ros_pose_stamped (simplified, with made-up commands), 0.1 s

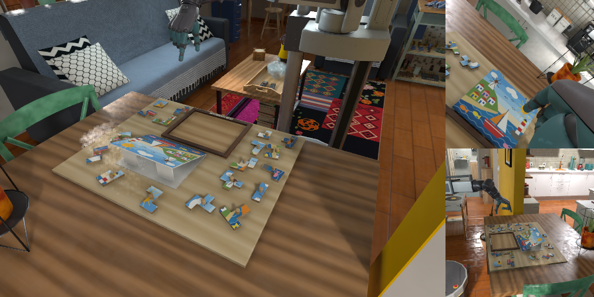R 623 -404 303, 0 0 -100, 100 0 0, 63, tips 15 -9 122, 16 102 119, 6 37 87, -9 32 80, -18 33 71. Base. Camera 1369 32 596, -72 -31 -63, -39 92 0
pose: {position: {x: 0.6232, y: -0.4039, z: 0.3029}, orientation: {x: 0.708, y: 0.706, z: 0.001, w: 0.000}}
gripper: {position: 0.0631}
thumb: {thumb_x: 0.0150, thumb_y: -0.0087, thumb_z: 0.1220}
index: {index_x: 0.0159, index_y: 0.1024, index_z: 0.1188}
middle: {middle_x: 0.0065, middle_y: 0.0365, middle_z: 0.0872}
ring: {ring_x: -0.0089, ring_y: 0.0317, ring_z: 0.0804}
little: {little_x: -0.0183, little_y: 0.0328, little_z: 0.0712}
base: {forward: 0.0000, left: 0.0000, turn_left: 0.000}

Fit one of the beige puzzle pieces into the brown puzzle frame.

pose: {position: {x: 0.6166, y: -0.4182, z: 0.2896}, orientation: {x: 0.740, y: 0.673, z: 0.001, w: 0.001}}
gripper: {position: 0.0517}
thumb: {thumb_x: 0.0150, thumb_y: 0.0004, thumb_z: 0.1220}
index: {index_x: 0.0153, index_y: 0.0942, index_z: 0.1214}
middle: {middle_x: 0.0065, middle_y: 0.0364, middle_z: 0.0870}
ring: {ring_x: -0.0090, ring_y: 0.0314, ring_z: 0.0782}
little: {little_x: -0.0179, little_y: 0.0327, little_z: 0.0709}
